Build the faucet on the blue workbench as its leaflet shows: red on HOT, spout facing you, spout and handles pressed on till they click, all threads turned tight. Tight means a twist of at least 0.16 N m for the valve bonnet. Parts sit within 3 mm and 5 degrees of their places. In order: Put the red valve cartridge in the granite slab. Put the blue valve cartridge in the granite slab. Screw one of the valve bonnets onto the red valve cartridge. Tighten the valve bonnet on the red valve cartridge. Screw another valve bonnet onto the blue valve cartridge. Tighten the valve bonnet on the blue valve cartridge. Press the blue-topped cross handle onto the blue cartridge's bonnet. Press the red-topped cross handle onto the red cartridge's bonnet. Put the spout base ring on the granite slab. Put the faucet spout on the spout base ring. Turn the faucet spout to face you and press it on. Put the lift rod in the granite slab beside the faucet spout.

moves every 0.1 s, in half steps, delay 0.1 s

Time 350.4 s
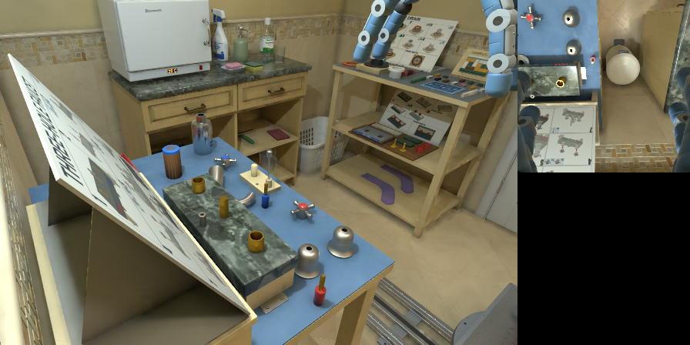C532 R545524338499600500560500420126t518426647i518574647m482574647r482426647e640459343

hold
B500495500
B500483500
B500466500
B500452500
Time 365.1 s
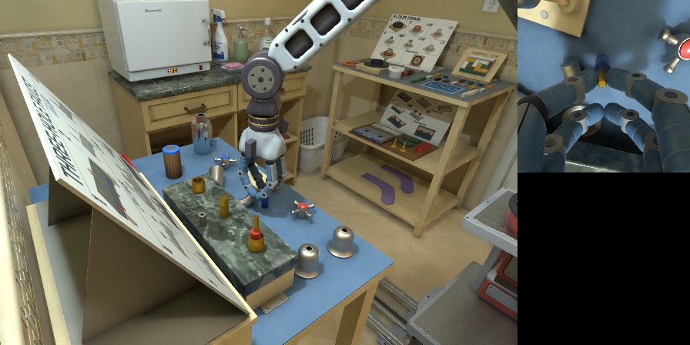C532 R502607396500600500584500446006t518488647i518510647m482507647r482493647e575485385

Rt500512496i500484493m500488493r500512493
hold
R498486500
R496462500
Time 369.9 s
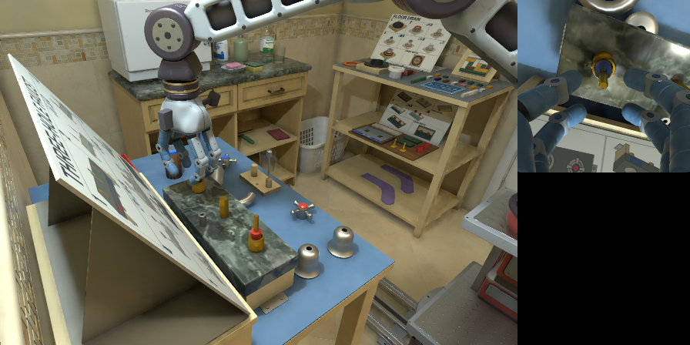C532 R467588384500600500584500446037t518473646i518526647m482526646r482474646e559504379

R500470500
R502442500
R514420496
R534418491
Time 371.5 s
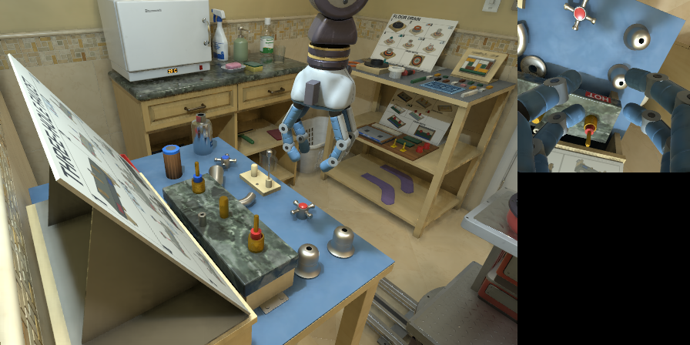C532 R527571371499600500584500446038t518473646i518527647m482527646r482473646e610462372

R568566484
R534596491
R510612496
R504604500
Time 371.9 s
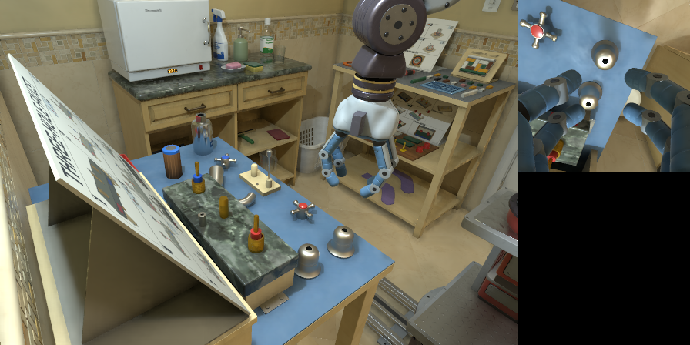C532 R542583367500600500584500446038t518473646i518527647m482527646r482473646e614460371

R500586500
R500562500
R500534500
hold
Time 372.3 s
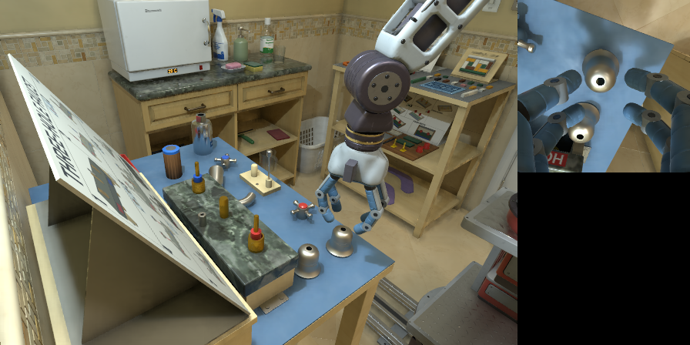C532 R542602367500600500584499446038t518473646i518527647m482527646r482473646e602466370

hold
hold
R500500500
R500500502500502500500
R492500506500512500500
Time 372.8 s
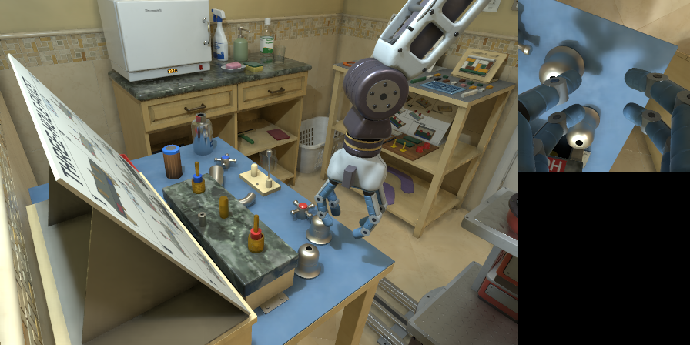C532 R542603367500600500584500446038t518473646i518527647m482527646r482473646e600466370

R484500514500524500500
R475500523500536500500
R471500529500544500500
R469500529502546500500
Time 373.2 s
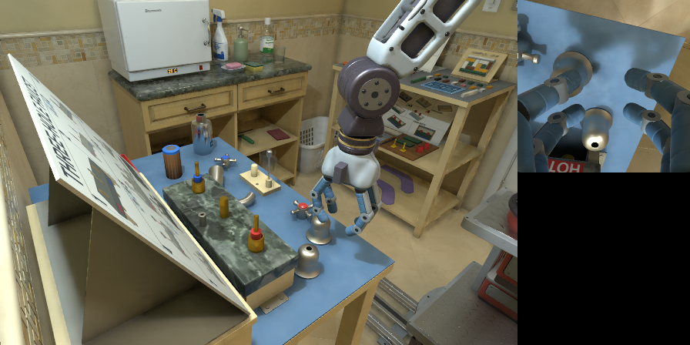C532 R539603370500600500575500434038t518473646i518527647m482527646r482473646e599467372

R473500527502544500500
R477500521500536500500
R482500517500526500500
R490500508500514500500
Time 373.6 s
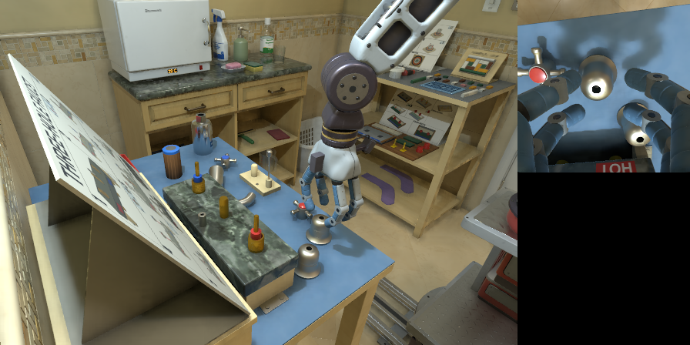C532 R534603375500600500551500414038t518473646i518527647m482527646r482473646e595469374

hold
hold
R500500500
R500504500
R500520500
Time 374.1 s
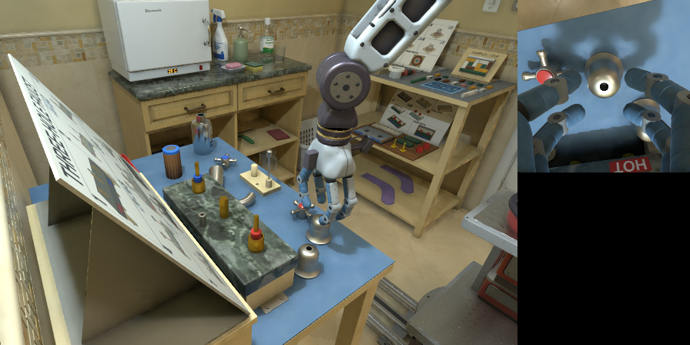C532 R532603376500600500546500411038t518473646i518527647m482527646r482473646e594469375

R500538500
R500546500
R500540500
R500524500
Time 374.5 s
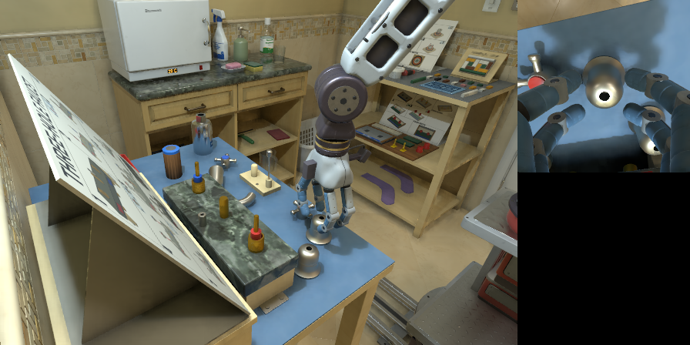C532 R532609376500600500546500411038t518473646i518527647m482527646r482473646e590472375

hold
hold
hold
Rt500503500i500496500m500497500r500503500
Rt500507500i500493500m500493500r500507500
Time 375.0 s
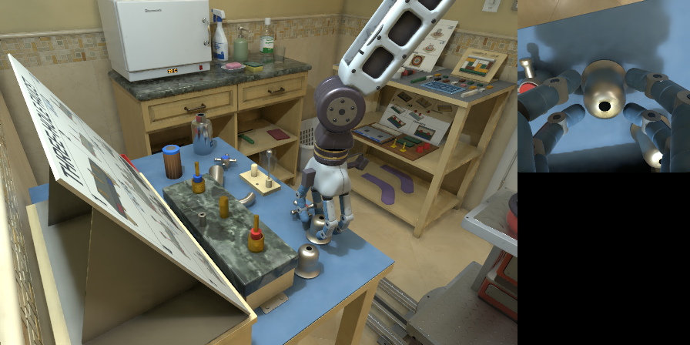C532 R532612376500600500546500411038t518473646i518527647m482527646r482473646e588473375

Rt500509500i500490500m500490500r500510500
Rt500510500i500489500m500489500r500511500
Rt500505500i500494500m500495500r500505500
Rt500501500i500497499m500499500r500501500
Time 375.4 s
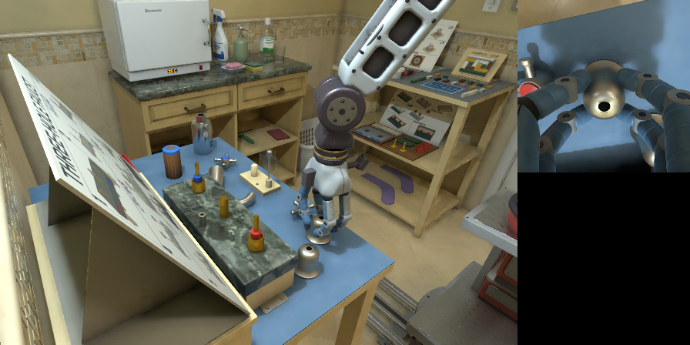C532 R532612376500600500546500411020t519482647i518519648m482518647r482482647e588473375

Rt500509496i500485494m500487495r500513495
Rt500517492i500474487m500475488r500525488
Rt500522489i500467482m500469483r500532483
Rt499518491i500473486m500475487r500528486
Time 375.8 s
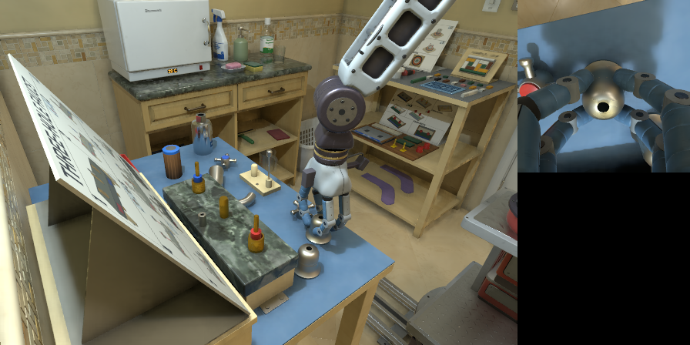C532 R532612376500600500546500411015t519484646i518516646m482514646r482484646e588473375

R500484498t499514495i500479491m500481492r500522490
R498458496500498500500t499513495
R490432490500488502500
R479418481500472500500i500478490
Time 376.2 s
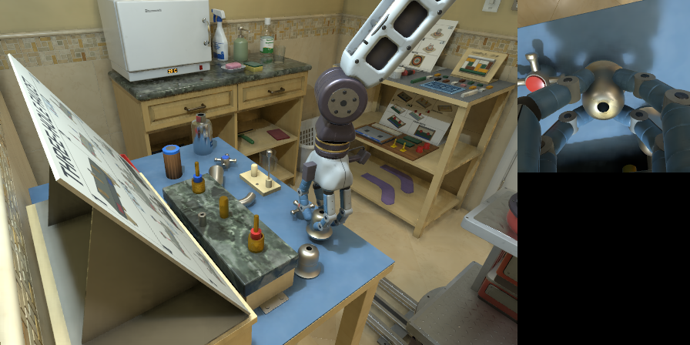C532 R532607376500600500547500412015t519485646i518516646m482514646r482484646e590472374

R471412473500460500500t499516493i500475488m500478489r500525488
R469410469500454500500t499518491i500472486m500475487r500528485
R467412467500454500500t499520490i500469484m500472485r500531483
R465416465500454498500r500530484
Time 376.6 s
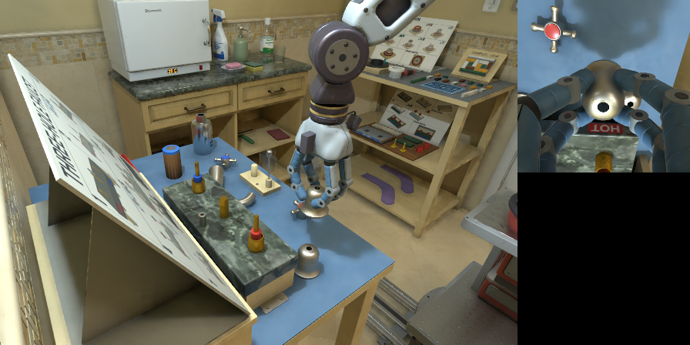C532 R526589370500600500570500429015t519485645i518516646m482514645r482485646e599467372

R459430459500456498500
R453448453500456500500
R444468444500454500500
R436484436500454500500
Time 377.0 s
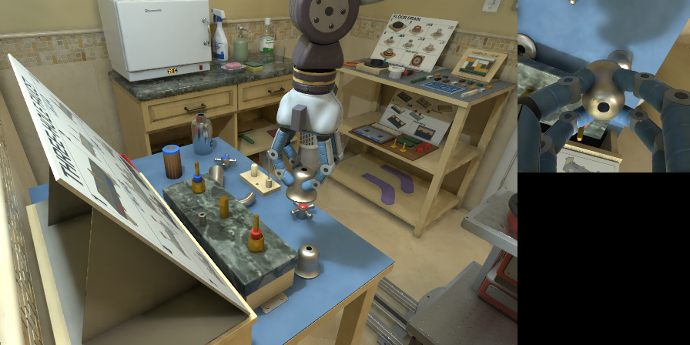C532 R518576361500600500589500454014t519485645i518516646m482514645r482485646e600466369

R432496432500456500500
R434500434498458500500
R444500442498464500500
R457500455500472500500
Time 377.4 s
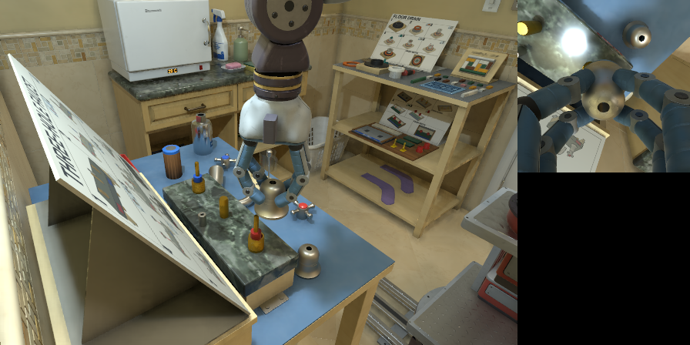C532 R504574347501600500599499484014t519485645i518516646m482514645r482485646e590472363

R471500471500482500500
R486500488
hold
hold
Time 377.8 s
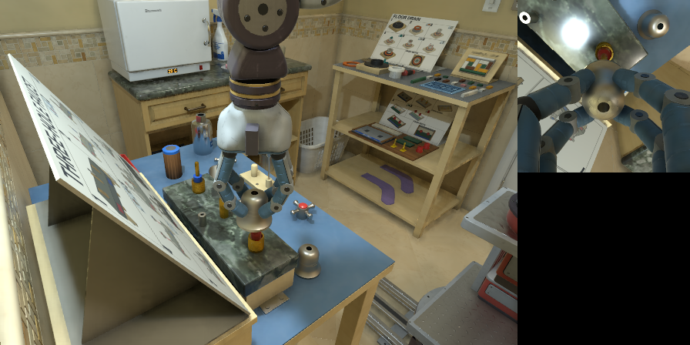C532 R499575342501600501600499495014t519485645i518516646m482514645r482485646e585477360

R505506520
R507518536
R505536532
R500550512
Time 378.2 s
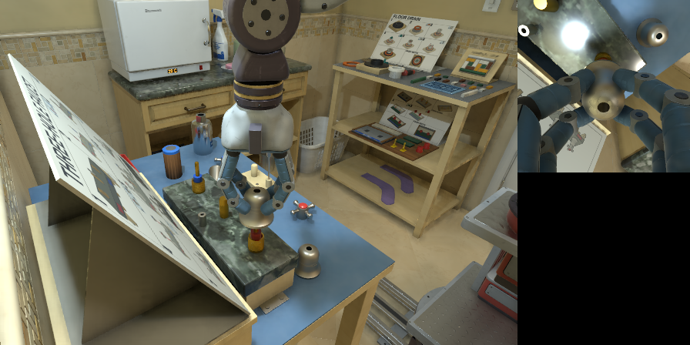C532 R500577347501600500600499495014t519485645i518516646m482514645r482485646e585476361

R500550502500498500500
R500542500
R502534500i501470484m501473486r501530484
R500532500i501470484m501473486r501530484
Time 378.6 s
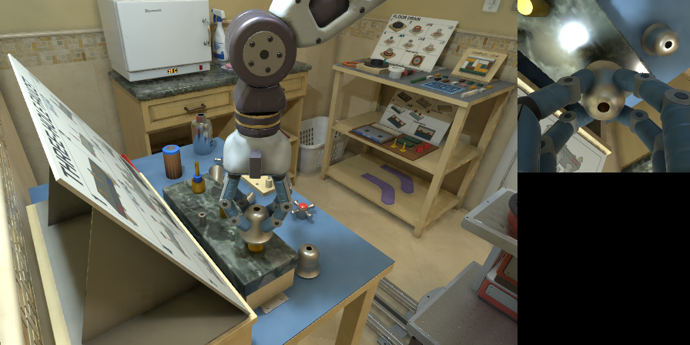C532 R500587348501600500600499496014t519485645i518516646m482514645r482485646e582479361

R500526500i501470484m501472486r501530484
R500526500t498519491i501469484m501472486r501530484
Ri501469484m501473486r501530484
R500506500i501470484m501473486r501530484
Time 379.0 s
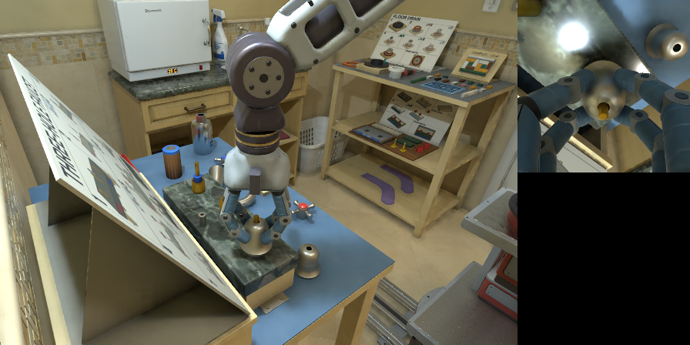C532 R500592348501600500600499496014t519485645i518516646m482514645r482485645e579481361

R500504500i501470484m501472485r501530484
Ri501469484m502472485r501530484
R500504500500508500500t499518492i502471486m502474487r502528486
R500504500500546500500t499516493i502474488m502477489r502525488
R500504500500588502500t499514494i502476489m502479490r502523489
R500504500502612502500t499513494i502477490m502480491r502522490
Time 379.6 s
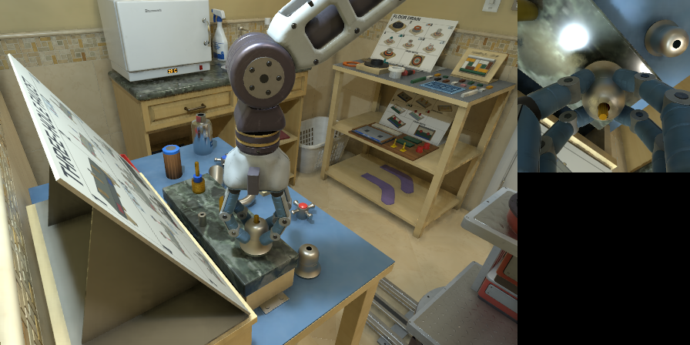C532 R500592348501600500599499483014t519485645i518516646m482514645r482485645e579481361

R500504500502618500500t499512495i502478491m502481492r502521491
R500504500500620500500i502479491m502482492r502520491
R500504500500620500500i502480491m502483492r502520491
R500504500500618500500i502480492m502483493r502519492
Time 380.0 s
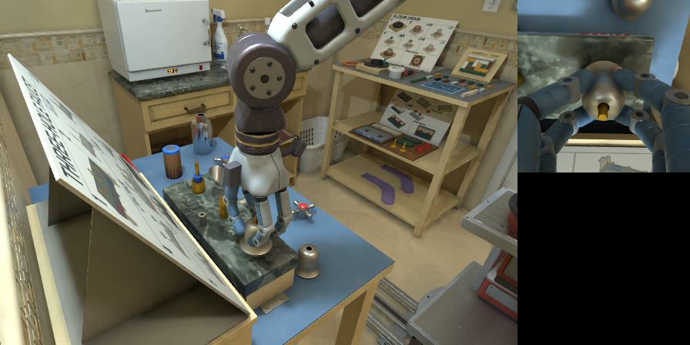C532 R500592348500600500556500417015t519485646i518516646m482515645r482485646e579481361

R500504500502618500500t499511496i502481492m502483493r502519492
R500504500502618500500i502481492m502483493r502519492
R502504500500618500500i502481492m502483493r502519492
R502504500500620502500i502481492m502484493r502519492
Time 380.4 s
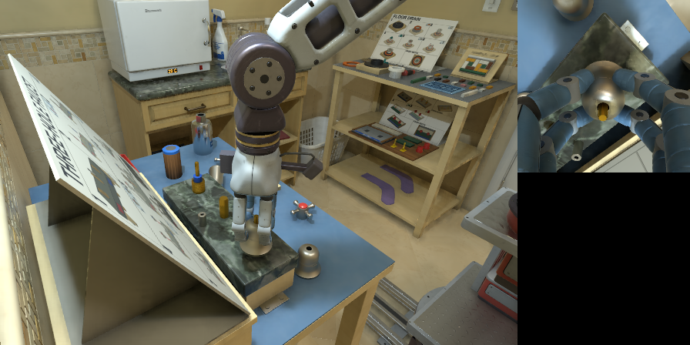C532 R500592348500600500476500403015t519484646i518516646m482515645r482484646e579481361

R502504500502620500500i502481492m502484493r502519492
R500504498502618500500i502481492m502484493r502519492
R500504498500618500500i502481492m502483493r502519492
R502504500500618500500i502482492m502484493r502519491
